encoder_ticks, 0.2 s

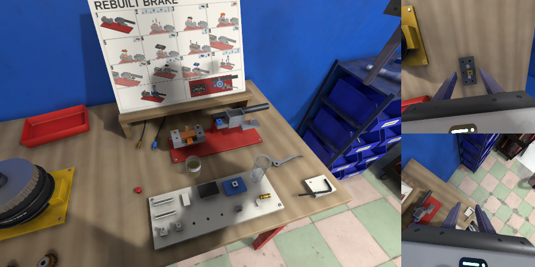R joints 140 55 -118 103 -76 99 -94, 452 -347 287, 18 -18 -97, -71 -70 0, 44. L joints 99 78 -112 55 -81 81 -6, 390 684 37, 0 0 -100, -33 94 0, 70. Torso joints 333. Base. Head 0 48. Camera 149 0 481, 67 0 -74, 0 -100 0
3646,2679,707,3217,1188,3171,974,44,3171,2941,777,2669,1127,2964,1984,70,333,0,0,2048,2048,2593

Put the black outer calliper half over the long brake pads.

3646,2679,707,3216,1188,3170,974,44,3145,2935,774,2661,1143,2939,1977,70,333,0,0,2048,2047,2593
